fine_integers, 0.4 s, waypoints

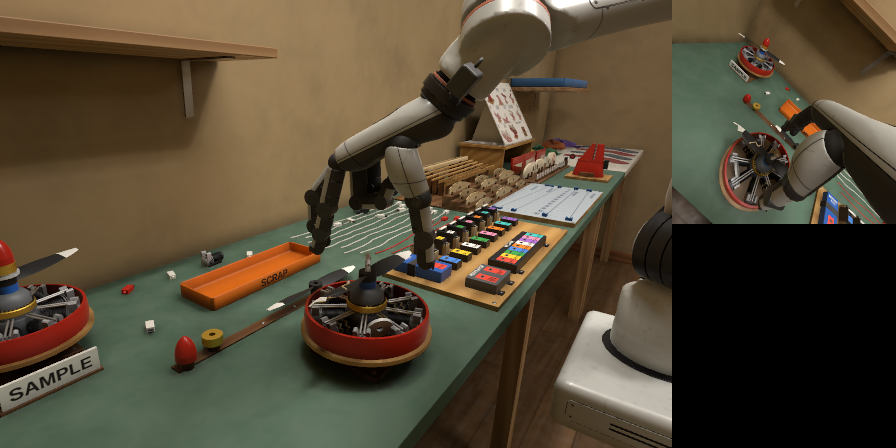R 399 375 142, -1 -1 -100, 98 21 -1, 127, tips 21 -7 177, 33 139 180, 9 142 178, -14 57 94, -30 55 84. Base. Camera 111 821 334, 59 -76 -29, -79 -62 1
39885,37545,14230,-19781,-24397,117,12673,2142,-742,17689,3348,13914,17994,887,14208,17764,-1426,5694,9378,-3030,5520,8424,0,0,0

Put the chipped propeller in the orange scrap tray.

39745,37219,13818,-21950,-22537,49,9355,2135,1122,17676,3368,12561,17787,881,12134,17762,-1446,5704,9386,-2987,5524,8423,1,4,0
